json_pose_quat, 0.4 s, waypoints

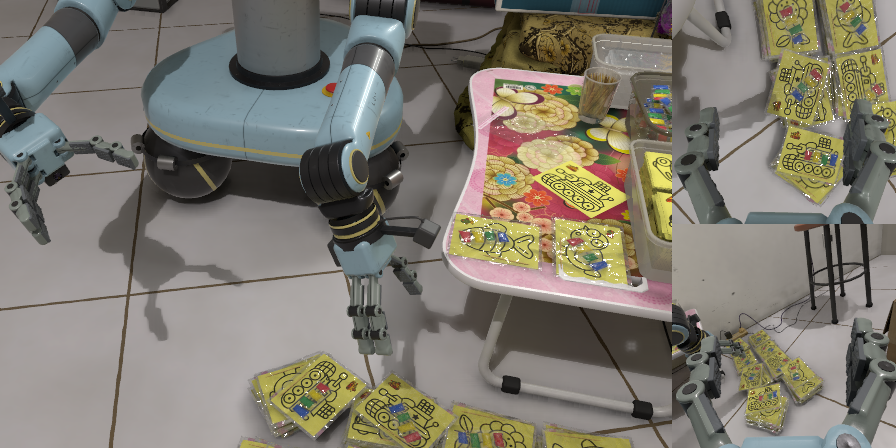R 612 -27 392, 51 86 -7, 82 -51 -24, 104. L 525 325 177, 16 42 -89, 96 -26 5, 104. Camera 1100 376 832, -74 -18 -65, -23 97 0
{"right": {"position": [0.612, -0.027, 0.392], "rotation": [0.405, -0.675, -0.282, -0.549], "gripper": 0.104}, "left": {"position": [0.525, 0.325, 0.177], "rotation": [0.121, -0.768, -0.597, -0.201], "gripper": 0.104}}

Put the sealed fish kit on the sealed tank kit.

{"right": {"position": [0.611, -0.027, 0.392], "rotation": [0.404, -0.675, -0.282, -0.549]}, "left": {"position": [0.477, 0.342, 0.260], "rotation": [0.143, -0.709, -0.673, -0.154]}}
